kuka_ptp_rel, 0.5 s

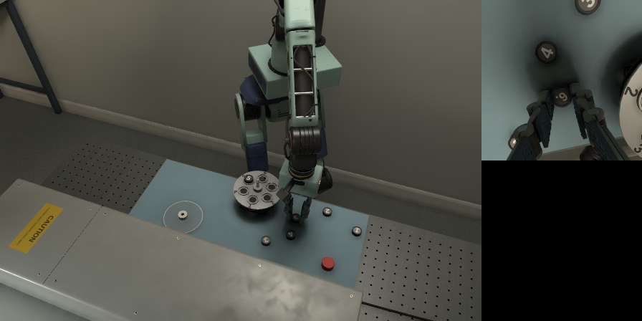R joints 24 43 7 93 -6 43 24, 540 -173 27, 1 0 -100, -61 -79 -1, 25. Torso joints 383. Camera 1124 -484 941, -66 18 -73, 29 96 -2

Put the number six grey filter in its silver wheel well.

PTP_REL {A1 0.31, A2 -3.18, A3 -0.59, A4 -0.87, A5 1.31, A6 3.92, A7 1.62}
GRIP(13.6)
